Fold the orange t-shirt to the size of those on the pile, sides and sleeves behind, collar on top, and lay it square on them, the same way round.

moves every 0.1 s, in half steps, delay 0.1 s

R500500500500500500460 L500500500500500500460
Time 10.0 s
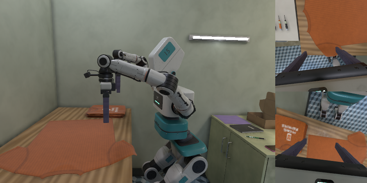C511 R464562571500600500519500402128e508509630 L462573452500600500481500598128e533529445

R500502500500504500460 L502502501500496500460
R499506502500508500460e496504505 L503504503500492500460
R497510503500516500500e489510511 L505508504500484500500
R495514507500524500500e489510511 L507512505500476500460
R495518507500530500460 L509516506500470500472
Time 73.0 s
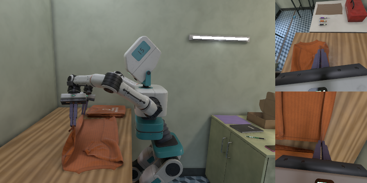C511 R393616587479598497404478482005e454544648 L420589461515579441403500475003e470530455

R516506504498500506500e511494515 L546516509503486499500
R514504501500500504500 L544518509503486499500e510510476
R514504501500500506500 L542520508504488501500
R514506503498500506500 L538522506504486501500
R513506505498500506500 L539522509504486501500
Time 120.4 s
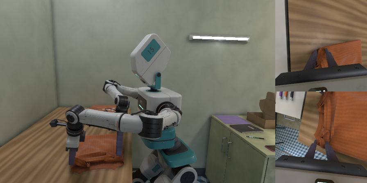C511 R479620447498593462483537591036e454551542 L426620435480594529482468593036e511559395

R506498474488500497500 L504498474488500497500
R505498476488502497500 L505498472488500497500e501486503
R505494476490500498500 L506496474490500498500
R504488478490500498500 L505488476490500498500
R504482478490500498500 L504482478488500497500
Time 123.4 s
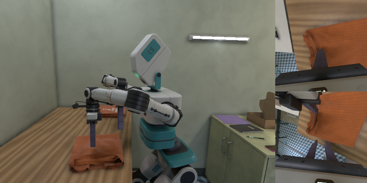C511 R478600478505592460480540589032e445545574 L446612452503599486482514597000e499541410

R498504555507488503500 L504526500
R498504549507488503500 L503522497
R498504542507490503500 L501520496
R501504530506492502500 L501514496
R501502520 L501508498
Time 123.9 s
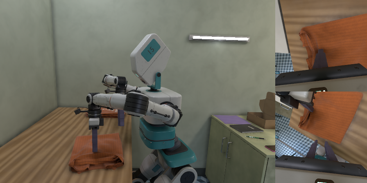C511 R477600494505595468467532589032e444545584 L448620453503599486482514597000e498544409

R500502511503498499500
hold
L499500497
hold
hold
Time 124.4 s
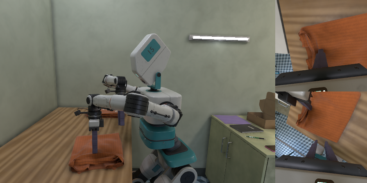C511 R477601497506595470465530589032e444546586 L448621453503599486482514597000e498544409

L501498496
L502496490
L502496484
L504494480
L504492478
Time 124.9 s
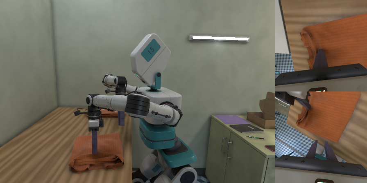C511 R477601497506595470465530589032e444546586 L448620450503599486482514597000e500545407

L504492478
L504494480
L504494480
L504496480502500501500
L504500478
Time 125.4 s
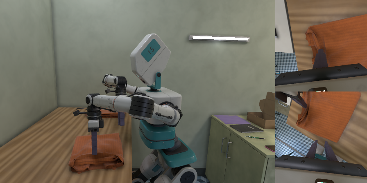C511 R478601497506595470465530589032e444546586 L449618445503599486482514597000e504545404

L504504478504500500500
L504508478506500500500
L504510478506500500500
L504512478506500500500
L502516477506500502500
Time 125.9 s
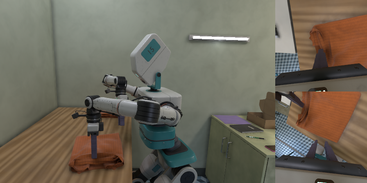C511 R478601497506595470465530589032e444546586 L450619439502600491482509598000e509548400

L504518480506500502500
L505516481506500500500
L504512480506500500500e521506489
L504510480506500502500
L504506480504500501500
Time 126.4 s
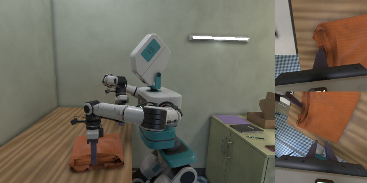C511 R477601497506595470465530589032e444546586 L452624433501600497482503598000e515552396

L504502478503500499500
L502496477502500501500
L502488479
L499478480
L494466487
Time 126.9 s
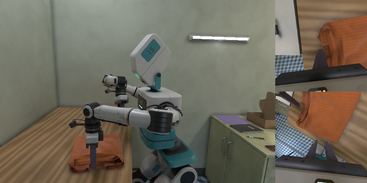C511 R477601497506595470465530589032e444546586 L452624427500600500482500598000e520554393

L491456494
L485442500
L482432502
L483438504
L487456506e488474515
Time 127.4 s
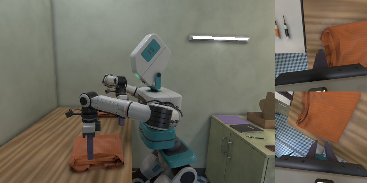C511 R478601497506595470465530589032e444546586 L450611425500600500482500598000e518549395

L492476503
hold
hold
hold
hold
B500500494
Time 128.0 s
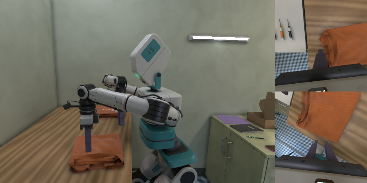C511 R478601497506595470465530589032e444546586 L448603426500600500482500598000e516546397

B500500483
B500500470
L499500502 B500500459
B500500450
R499500502 L499500502 B500500441
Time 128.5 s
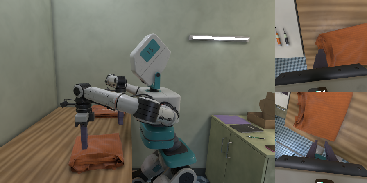C511 R475601502504595469473530591032e450546594 L440603434500600500490500600000e506546400

B500500434
L499500502 B500500429
B500500425
B500500424
B500500425
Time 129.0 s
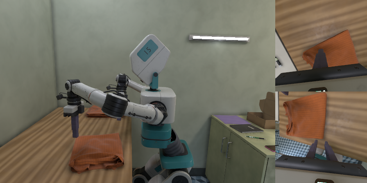C511 R471601520496595469497530595032e470546616 L420603464500600500516500599000e475546414

B500500428
B500500432
B500500439
B500500448
B500500457
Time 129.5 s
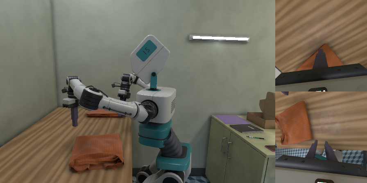C511 R473601540488595472523531593032e497546632 L408603499500600500542500591000e447546436

B500500467
L499500497 B500500479
B500500491
R499500497
L501500498
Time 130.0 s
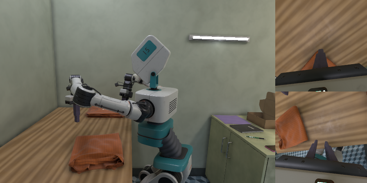C511 R475601547485595473532531590032e508546636 L406603514500600500551500586000e438546447

hold
hold
hold
R498504493500496500503 L503504497500494500534
R496508483501492498500 L506508496501488498500
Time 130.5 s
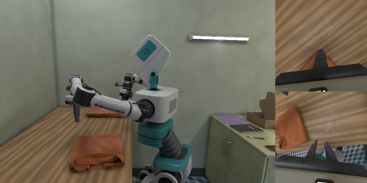C511 R474601547485595473532530590032e508546636 L406603513500600500551500586000e438546446

R491512473503488499500 L508512490499480497500
R488514465503484499500 L511516487500472496500
R486518458503480497500 L514516486500466496500
R486520454505476498500 L514518486500464496500
R485520451504476500500 L514520486500466496500
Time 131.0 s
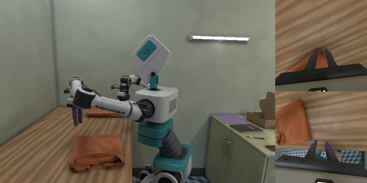C511 R472605538491596474519527594035e501548628 L409607510503600500528499596034e439548444

R485520451503476499500 L514520486500466496500
R485520451503476499500 L516518487500464496500
R485520451503476499500 L517518485500464496500e508504484
R487520452503478497500 L514518486500468496500e508504486
R486520454503478497500 L511516487500470496500e508506486
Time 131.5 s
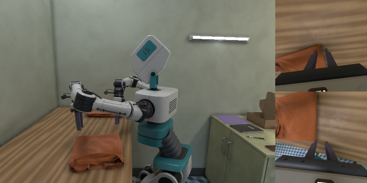C511 R467611524499597476496524597035e491551613 L413613506506600501494499600034e441550439

R485518457503478499500 L510514491500476496500
R487516463502482501500 L507508494499484497500
R492512471502486501500
R495508481502490501500
R495504490500496500500 L500500500
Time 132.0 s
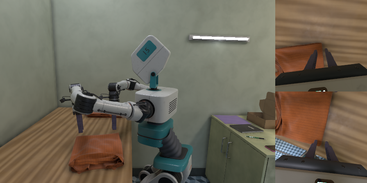C511 R464615514504598480480521596035e486554599 L414615505509600501479500598034e442551436

hold
hold
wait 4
L501498498
hold
L500500500
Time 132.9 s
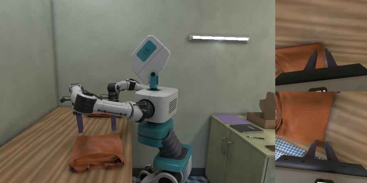C511 R464615513504598479479521596035e486555598 L415615505509600501479500598034e442551436

hold
hold
R501504498 L500506500
R501512498 L501512498
R500520496 L501518498498500499500
R500524494 L499522497496500499500
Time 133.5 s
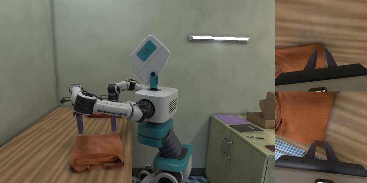C511 R464616513505598480479521596035e486555598 L415616504509600501479500598034e442552436

R500526494 L499526497494500500500
R500526494 L499526497
R500526494 L501526498496498499500
R500524496 L500524496496498499500
R499520497 L499520497496500499500
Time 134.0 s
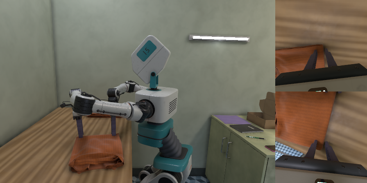C511 R464623511505598480479521596035e485558596 L415623504510599497478505598034e441553438

R499514497 L500514500
R501508498 L500506500
hold
R500500500
L500500500
hold
R500502500 L500502500
R501506498 L500504500
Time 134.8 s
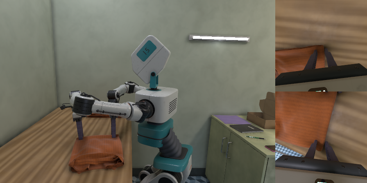C511 R464627511505598479479521596035e484560596 L414626503510599496478506597034e440554439

R501508498 L500504500
R501508498 L500504500
R501508498
R501508498 L501504498
R501508498
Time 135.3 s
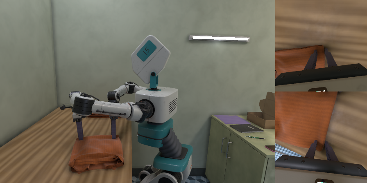C511 R464628511504598479479521596035e484561596 L414627503510599496478506597034e440554439

L500504500
hold
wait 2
R499508497500500500489 L501502498500500500490
R500506494 L501502496
R501504492 L501502492
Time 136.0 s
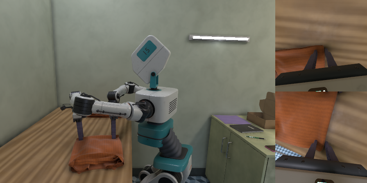C511 R464628510504598480479520596035e484561595 L415627503510599496479507597034e440555439

R501504492
hold
hold
hold
hold
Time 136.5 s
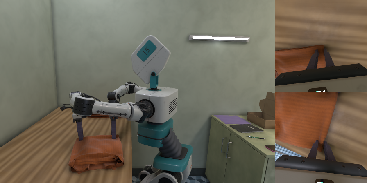C511 R464628509504598479479521596024e484561595 L415627502510599496478507597025e440555438

R500504500500498500490 L500502500500500500490
R501504496500498500490 L500502496500500500490
R501504492502500501490 L501504492500500500490
hold
R501506498 L500504496500500500492
R499506502500500500491 L499504497500500500492
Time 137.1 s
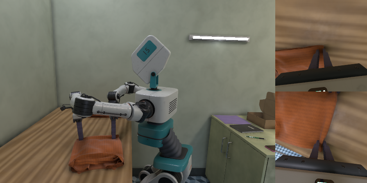C511 R464628508504598480479521596017e484560594 L415627502510599496478506597016e441555437

R500506500501500498491 L501504498500500500492
R500508500503500499494
R500508500502500501494
R499508502500500500494 L499504497498500499495
R499508502500500500495 L499504497498500499495
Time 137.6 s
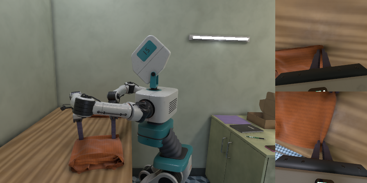C511 R464628508504598479479521596010e484560593 L415627502510599496478506597010e441555437

R499508502502500501495 L499506497500500500495
R499508502502500501495
hold
hold
L498500499498500499540
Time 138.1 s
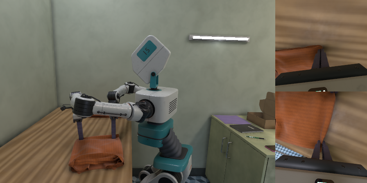C511 R464628508504598479479522595009e484561594 L415627502510599496479506597003e441555437

L498498499498500499540
L498496499500500500540
L498492499498500499540
L500490500493500497500
L499488504484500496500
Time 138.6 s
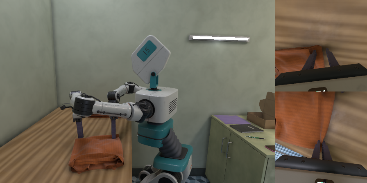C511 R465628508505598479479522595009e484561594 L415626501510599494479508597043e440555437

L498492506479500494500
L498498506478500496500
L499500504
hold
L500500500500500500500
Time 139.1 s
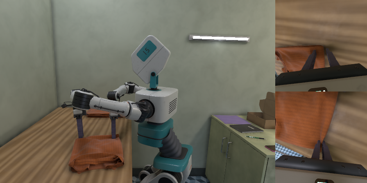C511 R465628508505598479480522595009e484561594 L415624503514597480479523595044e436551448

hold
hold
hold
L500506500
L500510500
L499512497
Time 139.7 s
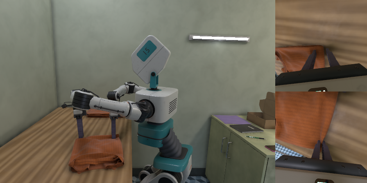C511 R465628508505598479480522595009e484561594 L415625503514597479479523595044e436551448

L499512497
hold
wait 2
L500502500
L500504500
L501506498
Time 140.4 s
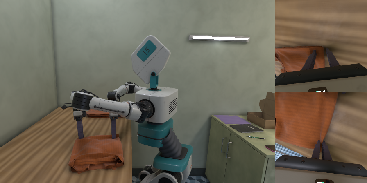C511 R465628508505598479480522595009e484561594 L415627502513597480479523595044e436552448

L501508498
L501508498
L501508498
L501508498501500498500
hold
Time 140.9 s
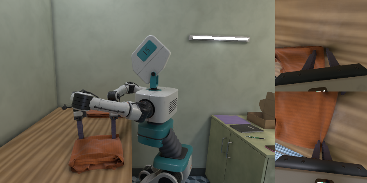C511 R465628508505598479480522595009e484561594 L415627502513597480479523595044e436552447

hold
L501508496498500499490
L502506494
L501506492
L501506492499500497500
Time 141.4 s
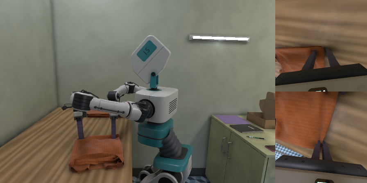C511 R465628508505598479480522595009e484561594 L415627502513597480479522595044e436552447

hold
hold
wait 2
L501504496500500500490
L500504494
L501504492
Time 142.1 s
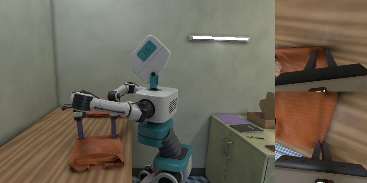C511 R465628508505598479480522595009e484561594 L415628501513597481479522595034e436553446

hold
hold
L500504500
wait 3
L501504498500500500490
L500504496500500500490
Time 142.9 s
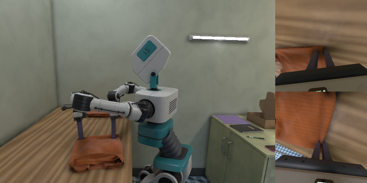C511 R465628508505598479480522595009e484561594 L416628500513597480479522595025e436553445

L500506494500500500490
hold
L500506500501500498492
L500506500501500498492
L498508499500500500494
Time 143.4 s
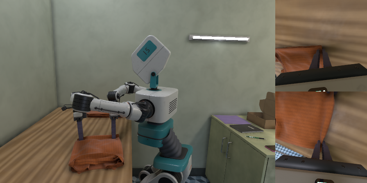C511 R465628508505598479480522595009e484561594 L416628500514597480479523595012e437553445

L499508497500500500494
L499508497500500500495
L499508497500500500495
L499508497500498500495
hold
hold
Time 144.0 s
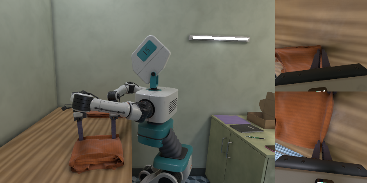C511 R465628508505598479480522595009e484561594 L416628500513597480479523595008e437553445

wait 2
R499508502 L499506497
R499504502 L499502497
R499500502500498500500 L499498497
R499496502498498499500 L499492497
R499488502496500500500 L499484497
R500480500496500500500 L500478496
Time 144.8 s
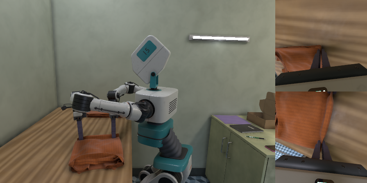C511 R464626508505597478479523595008e484560594 L416626499514597479479523595007e437553445

R501474496496500500500 L501474496
R502472494494500498500 L501472496498502499500
R501470496493500497500 L500470496
R500468496492500499500 L500468494497500501500
R500464494492500499500 L501464492
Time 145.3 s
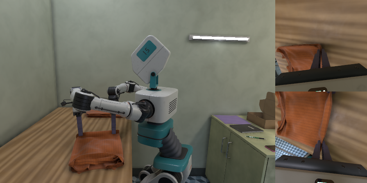C511 R465619507505596472479528594008e485559597 L416618498513597479480524595007e438551444

R501460492492500499500 L501460492
R502458490492500499500 L501458492498500499500e507480498
R502456490490498498500 L502456490
R502454490491500496500 L502454490498500499500
R502452490491500496500 L502454490
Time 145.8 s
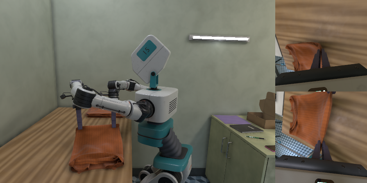C511 R465608505506594465479535591008e486556598 L416608496513597478479525595007e440547443

R504452491492500499500 L501452492498500499500e509476506
R501452492492500499500 L500452494e513464510
R503452493490500498500 L500452494496500500500e512468509
R503452493490500498500 L501450492e507476509
R500452494490500498500 L502452494496500499500e507476509
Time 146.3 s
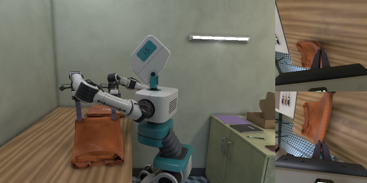C511 R466595503508590458480543588008e486553599 L417595493513596476479526594007e443540444

R500454494492500499500 L502454494e515466512
R501460496493500497500 L500460496e519462512
R502466494494500498500 L500466496497500501500e517466511
R500474496496500500500 L499474497e513472510
R501482498 L501482498498500499500e510480508
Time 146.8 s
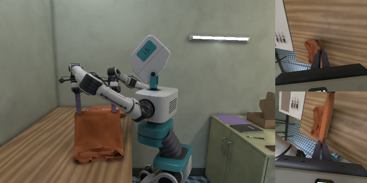C511 R466583501509587451481550585008e487550599 L417582492514596474479529594007e446532446

R500490500498500499500 L501490498
hold
hold
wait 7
R500494500e500496500 L500494500e500492500
R500482500e500486500 L500484500e500482500
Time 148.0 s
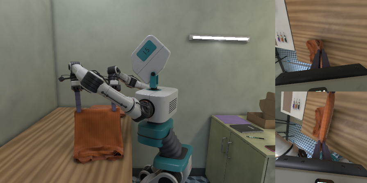C511 R466581501509586450481550584008e488549599 L417581492514595474480529593007e448529447

R500472500e500474500 L499472502e500470500
R500462500e500462500 L500462500e500462500
R500454500e500456500 L500454500e502456501
R502446501e501452498 L500446500e501454503
R502448501e501452498 L500448500e501456503
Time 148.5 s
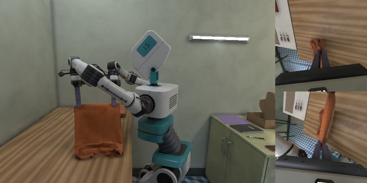C511 R466572501509586450481550584008e488541599 L417572492514595474479529593007e448521448

R500456500e500456500 L500454500e500458500
R500460500e500460500 L500458500e500458500
R500460500e500460500 L500460500e500458500
R500462500e499462502 L500462500e500460500
R500460500e500460500 L500460500e500460500
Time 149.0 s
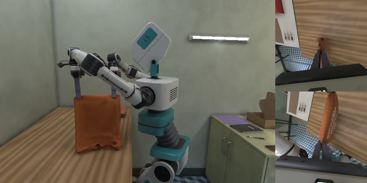C511 R466559501509586450481550584008e488529598 L417559491514595474479529593007e448509448

R500458500e500460500 L500460500e500460500
R500460500e499462502 L500462500e500460500
R500462500e499462502 L500462500e500460500
R500462500e499462502 L500460500e500460500
R500458500e500460500 L500458500e500460500
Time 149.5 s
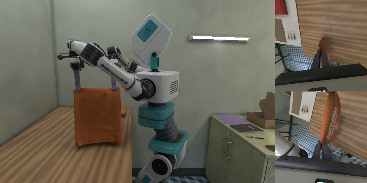C511 R466548501509586450481550584008e488518598 L417548491514595474480529593007e448498448

R500458500e500460500 L500458500e499460502
R500460500e500460500 L500462500e500460500
R500460500e499460502 L500462500e500460500
R500462500e499462502 L500462500e500460500
R500468500e499466504 L500466500e498462499
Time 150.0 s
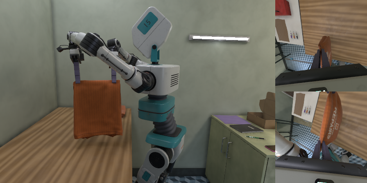C511 R466537501509586450481550584008e488506598 L417537491514595474480529593007e448487448

R500478500e499474504 L500478500e499470497
R500488500e499486502 L500490500
hold
hold
hold
